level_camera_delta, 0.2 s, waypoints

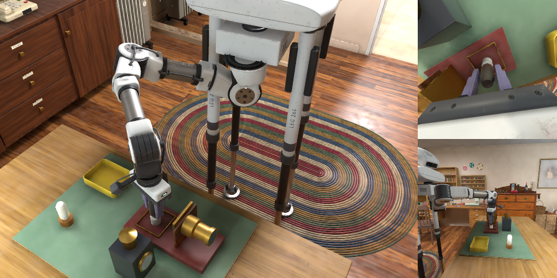R -149 852 665, 0 100 1, -69 -1 72, 35. Base. Camera 946, 0 67 74, 100 0 0

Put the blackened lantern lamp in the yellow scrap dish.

R500500500500510500487 B500500500
